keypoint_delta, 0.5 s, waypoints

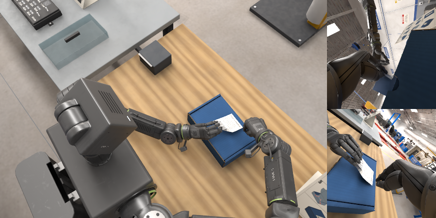R 271 1064 425, -6 98 20, -24 -21 95, 0, tips 12 35 104, 18 43 106, 3 41 105, -10 42 102, -23 44 92. L 176 1110 445, 91 23 34, -38 77 51, 0, tips 11 -39 103, 18 -38 104, 3 -42 105, -10 -36 101, -23 -39 92. Base. Camera 2034, -4 90 44, 100 4 0

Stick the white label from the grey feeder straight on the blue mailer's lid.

R467551559501501501501501501t501504499i499497499m500499500r500501500l500500500 L500500500499503503502497498t511487495i499507497m501512493r500500500l500500500 B500500500
